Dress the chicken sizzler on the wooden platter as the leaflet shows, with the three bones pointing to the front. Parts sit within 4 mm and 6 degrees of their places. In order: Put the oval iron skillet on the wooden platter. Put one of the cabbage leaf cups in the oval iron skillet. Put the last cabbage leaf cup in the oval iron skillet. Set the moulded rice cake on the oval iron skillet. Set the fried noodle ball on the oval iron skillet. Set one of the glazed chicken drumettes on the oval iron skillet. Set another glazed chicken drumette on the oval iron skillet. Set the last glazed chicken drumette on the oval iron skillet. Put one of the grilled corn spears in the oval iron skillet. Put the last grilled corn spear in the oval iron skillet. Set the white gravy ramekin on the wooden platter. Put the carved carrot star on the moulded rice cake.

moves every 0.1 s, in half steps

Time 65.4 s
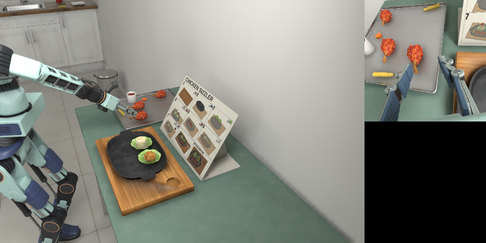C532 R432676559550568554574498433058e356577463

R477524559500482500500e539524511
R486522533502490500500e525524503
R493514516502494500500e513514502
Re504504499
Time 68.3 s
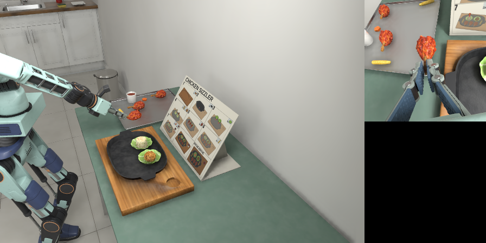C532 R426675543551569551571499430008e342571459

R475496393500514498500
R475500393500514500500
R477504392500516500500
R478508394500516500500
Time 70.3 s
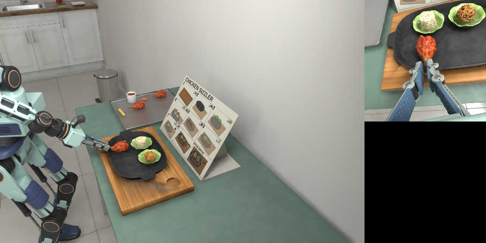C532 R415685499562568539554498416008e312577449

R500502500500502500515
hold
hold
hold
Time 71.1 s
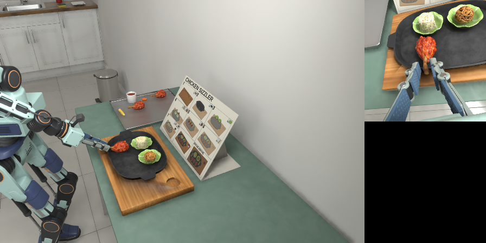C532 R414684498563568538553498415023e311576450

R487454517500496500500
R494460544500494500500
R501470571502492500500
R505480591502490500500
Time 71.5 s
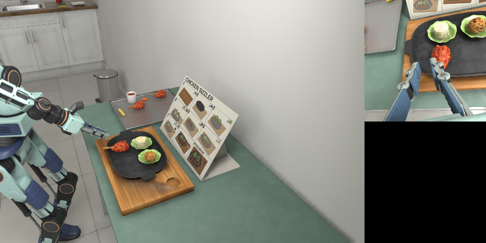C532 R413675509561568541557499418023e311568455

R509488600500488500500
R510492604500488500500
R510494604502488500500
R511496602502490500500
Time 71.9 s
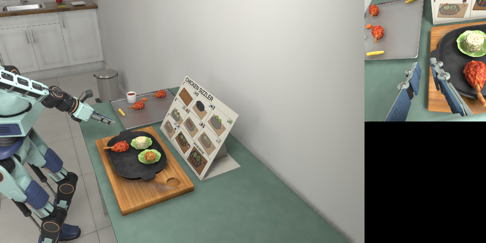C532 R415673532557568547564499423023e321572453

R511498602500490500500
R512498604500488500500
R512500604500488500500
R511504602502490502500
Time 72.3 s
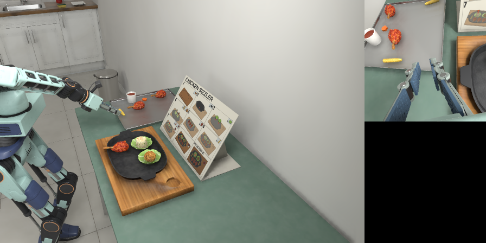C532 R418673555552568551570499429023e340580453

R511506602502490500500
R511506600500488500500
R511508600500488500500
R511512600500490500500
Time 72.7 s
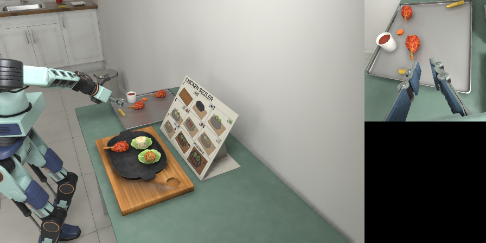C532 R420675577548568555576499435023e363588461

R509516590500490500500
R509518578502492500500e566540546
R505522556502494500500e549546531
R502522532
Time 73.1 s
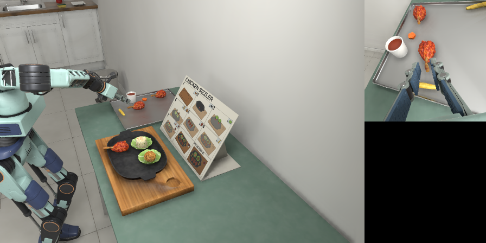C532 R422679592545568558579500439023e378596472

R502512512
R500504502
R500500500500498500500
hold
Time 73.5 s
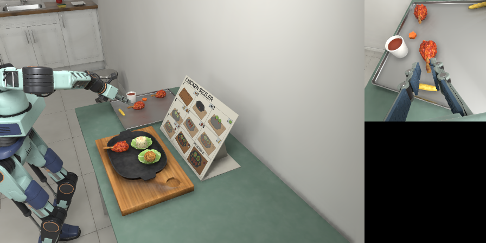C532 R422680593544568558580499440023e380598473

hold
R505510505500500500506
R510522510
R511534514
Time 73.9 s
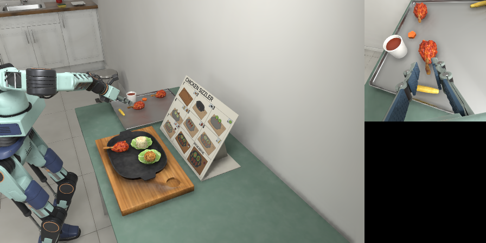C532 R424683595544568559580500440029e381600474

R510536512
R506532509
R503524504
R500512500
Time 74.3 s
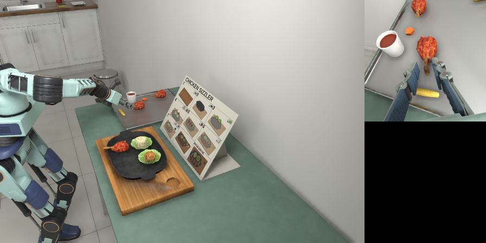C532 R425690596544568559580500440029e384607475

hold
hold
hold
R500500500500500500478
hold
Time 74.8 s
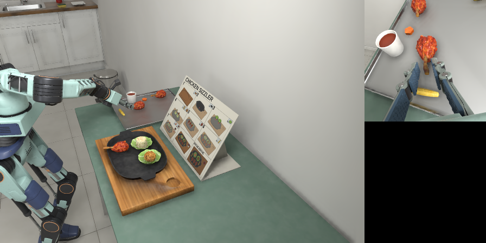C532 R425690596544568559580500440024e384608475

hold
hold
hold
hold
R500488500
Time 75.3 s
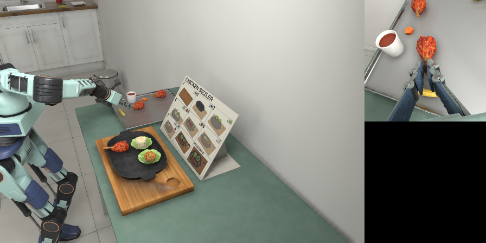C532 R425690596544568559580500440009e384608475

R500468498e491476496
R500446488500502498500e480452490
R499430474e466428484
R499426453502504500500e446414472
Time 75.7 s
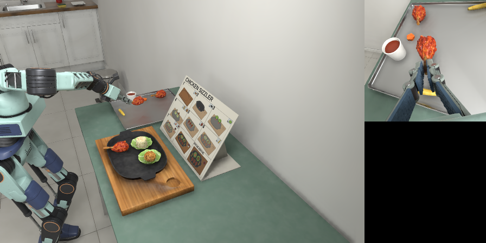C532 R425679593545568558579499439009e380597473

R499434431502506500500e425414461
R498448415500508500500e412426456
R498460407500508500500e405434459
R499470400502508500500e399438464
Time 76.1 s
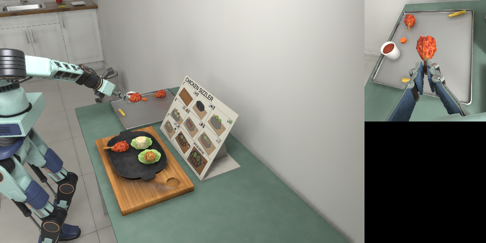C532 R424667576548568555576499435009e361580464

R498480396500510500500
R498486396500510500500
R499490398500510500500
R498492396500510500500
